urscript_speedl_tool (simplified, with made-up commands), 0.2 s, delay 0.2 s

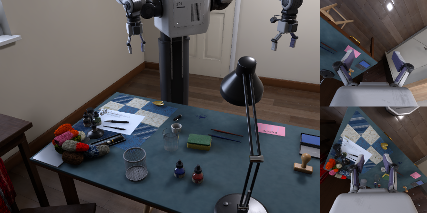R -136 434 1342, 0 100 0, 96 0 30, 53. L 576 440 1291, 0 100 0, 94 0 34, 96. Camera 734, -2 50 87, 100 4 0

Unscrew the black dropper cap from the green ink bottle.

right: speedl(in_tool([-0.111, -0.149, 0.117, 0.00, 0.00, 0.76]), a=5)
right: rq_move(149)
left: speedl(in_tool([0.001, -0.004, -0.002, 0.00, 0.00, 0.00]), a=5)
left: rq_move(0)
